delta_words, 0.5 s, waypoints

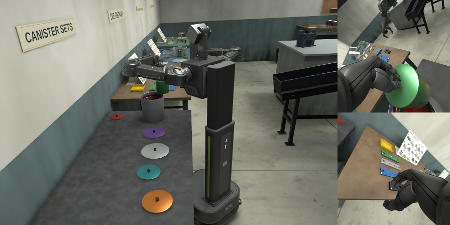R 187 636 2277, 0 100 0, -82 0 57, 44, tips 13 11 104, 20 67 105, 5 68 105, -9 34 55, -18 32 50. L -80 569 1911, 1 100 1, -43 1 -90, 7, tips 13 -27 105, 20 -47 106, 6 -47 105, -8 -36 47, -18 -35 43. Base. Camera 908, -2 41 91, 100 5 0

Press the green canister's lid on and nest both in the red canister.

R right 0 tipaway 0 open 1t500499500i500501500m500501500r500500500l500500500 L left 89 down 8 near 17 ccw 6 tipleft 1 close 7t502481493i498512495m499508496r500501500l501501500 B500500500
